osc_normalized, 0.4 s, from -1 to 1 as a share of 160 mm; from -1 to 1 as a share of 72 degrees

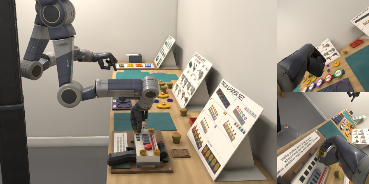R 389 -202 63, 2 0 -100, -1 100 0, 23, tips 15 26 125, 24 65 125, 6 64 125, -10 40 66, -22 39 59. L 410 274 220, 62 -16 -76, -74 20 -65, 0, tips 21 -44 80, 17 -48 125, 6 -44 74, -10 -40 66, -22 -39 59. Base. Camera -35 -1524 614, 30 92 -27, 95 -30 1

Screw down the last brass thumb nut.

[0.004, 0.001, -0.004, -0.003, -0.001, -0.374, 1.00, 0.014, 0.133, -0.035, -0.006, -0.038, -0.019, 0.000, -0.044, -0.026, 0.000, 0.000, -0.020, 0.006, 0.000, -0.008, -0.001, 0.000, 0.001, 0.000, 0.000, 0.000, 1.00, 0.000, 0.000, 0.000, 0.000, 0.000, 0.000, 0.000, 0.000, 0.000, 0.000, 0.000, 0.000, 0.000, 0.000, 0.000, 0.000, 0.000, 0.000]
